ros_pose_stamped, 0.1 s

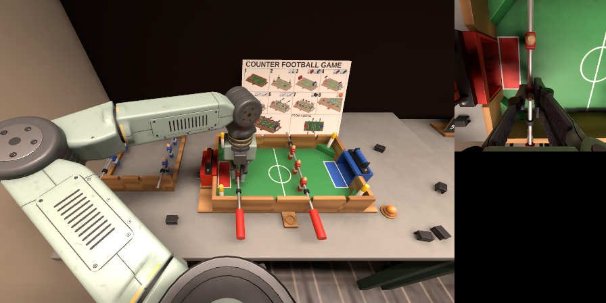R 599 -34 69, 0 0 -100, 0 -100 0, 13. Base. Head 0 46. Camera 237 0 548, 69 0 -72, 0 -100 0
pose: {position: {x: 0.5992, y: -0.0340, z: 0.0694}, orientation: {x: 1.000, y: -0.002, z: 0.000, w: 0.002}}
gripper: {position: 0.0131}
base: {forward: 0.0000, left: 0.0000, turn_left: 0.000}
head: {pan: -0.001, tilt: 0.804}

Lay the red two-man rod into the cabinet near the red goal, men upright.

pose: {position: {x: 0.5992, y: -0.0340, z: 0.0689}, orientation: {x: 1.000, y: -0.002, z: 0.000, w: 0.000}}
gripper: {position: 0.0000}
base: {forward: 0.0001, left: 0.0000, turn_left: 0.000}
head: {pan: 0.000, tilt: 0.802}
